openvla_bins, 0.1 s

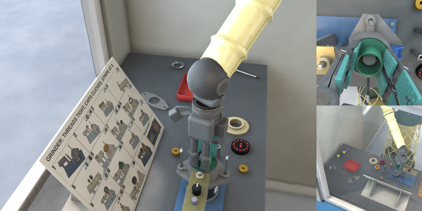R 114 125 818, 5 78 63, 49 -57 66, 38. Base. Camera 760, -5 -78 -63

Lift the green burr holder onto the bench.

128 125 126 128 128 128 0 128 128 128
